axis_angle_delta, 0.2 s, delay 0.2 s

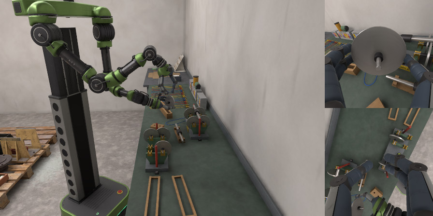R 694 44 1257, 29 -16 -95, -55 -83 -3, 22, tips 0 -20 145, 12 19 147, -12 19 147. L 556 300 1085, 37 91 -20, 84 -42 -35, 93, tips 0 55 145, 12 -55 146, -12 -54 147. Base. Camera 1254 -1023 1600, -46 82 -35, 87 49 -2

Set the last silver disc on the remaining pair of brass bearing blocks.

right position: -4.3 12.1 -4.2; rotation: 0.63 0.74 0.23 17.3; gripper: 2.2; thumb: 0.0 0.0 0.0; index: 0.0 0.0 0.0; middle: 0.0 0.0 0.0
left position: 5.1 -6.7 1.8; rotation: 0.84 0.10 -0.54 15.7; gripper: 7.8; thumb: 0.0 -2.2 0.0; index: 0.0 1.8 0.1; middle: 0.0 1.5 0.0
base: 0.0 0.0 0.0
